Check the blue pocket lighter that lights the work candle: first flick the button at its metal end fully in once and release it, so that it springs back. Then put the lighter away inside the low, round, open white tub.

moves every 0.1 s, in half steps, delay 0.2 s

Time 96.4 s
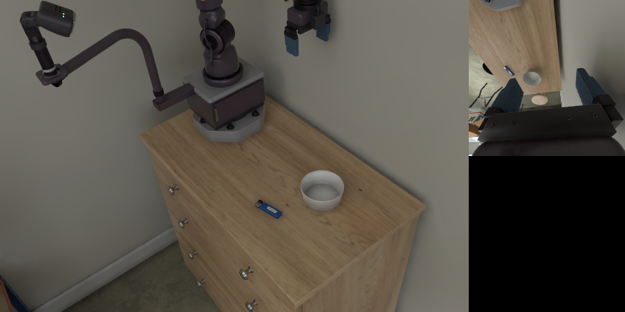C543 R532663517500600500581500558094e468591550

hold
R495508489500506500500
R488522472500514500500
R477540446500526500500
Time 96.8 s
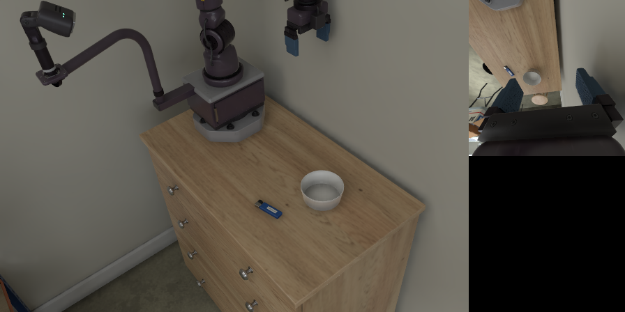C543 R532663516500600500582500557094e469591549

R466556423500536500500
R460564410500542500500
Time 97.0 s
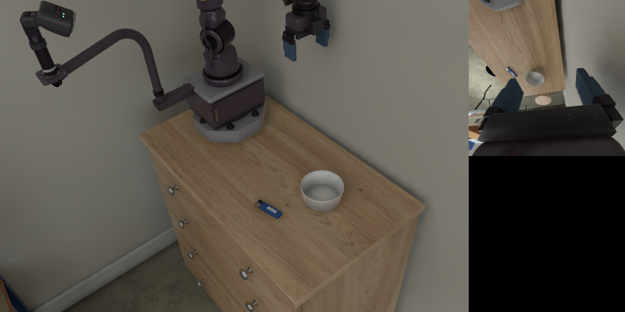C543 R529667510500600500587500549094e471591548

R458568407500546500500
R459568405500546500500
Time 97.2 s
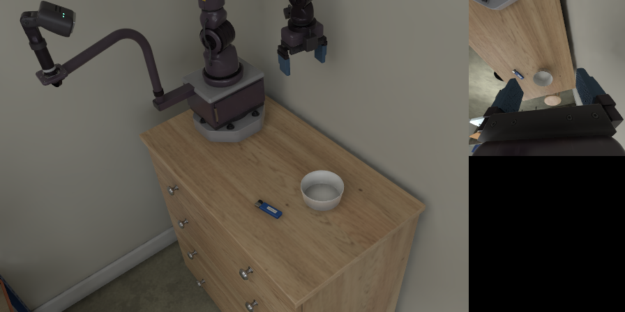C543 R525674501500600501594500535094e475591544

R459568403498546500500
R459570403498546500500
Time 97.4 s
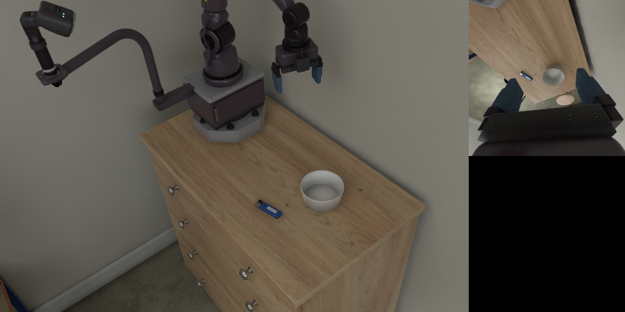C543 R520682491500600501598500519094e481592539

R459570405498546500500
R461572406498546500500
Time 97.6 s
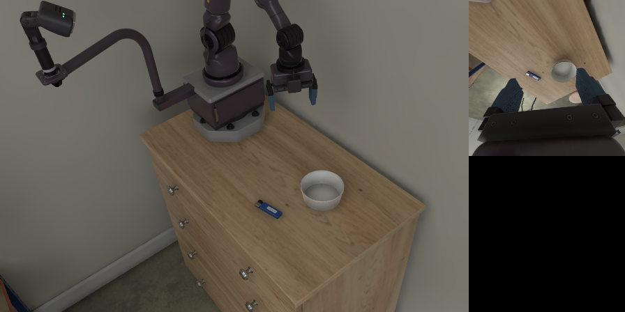C543 R516690480500600501600500501094e486594531

R462576408498546500500
R463582414500546500500
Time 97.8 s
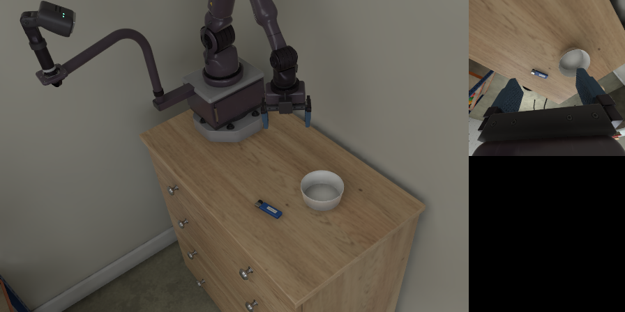C543 R512697470500600501599500484094e491598522

R467588421500548500500
R473592434498544500500
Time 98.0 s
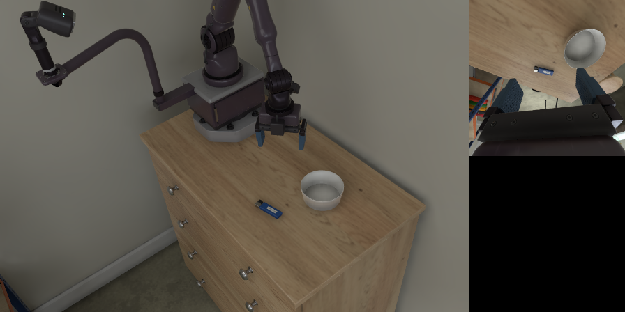C543 R508706461500600501595500467094e495605512

R479594449498540500500
R487582466498534500500
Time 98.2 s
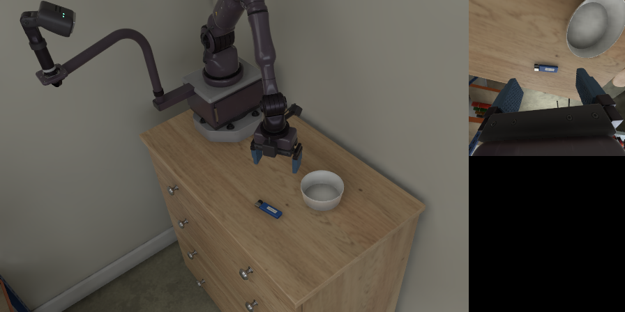C543 R504716454500600501588500452094e497612503

R495566481498526500500
R501542492498516500500
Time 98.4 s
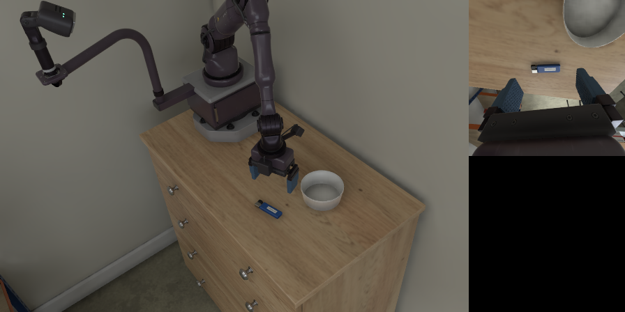C543 R502725450500600501581501441094e499619497

R502522498500508500500
R502508498
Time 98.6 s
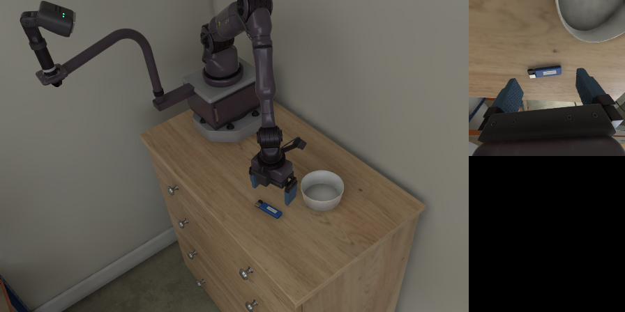C543 R502731449500600500576500435094e500622495

hold
R500500500
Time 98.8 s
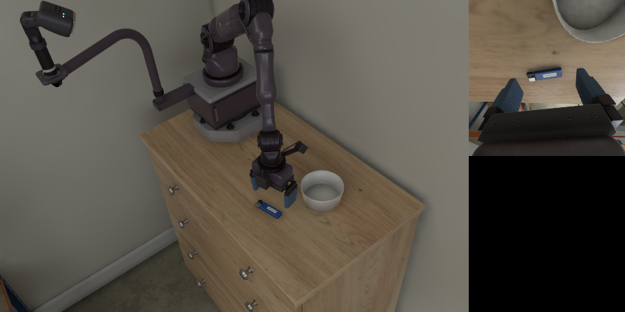C543 R502732449500600501576500434094e500623494

hold
hold
R499508504
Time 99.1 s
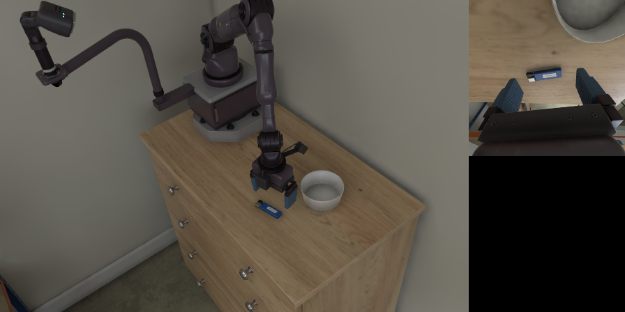C543 R502732449500600500576500435094e500623494

R497522508
R496536512
R496544514
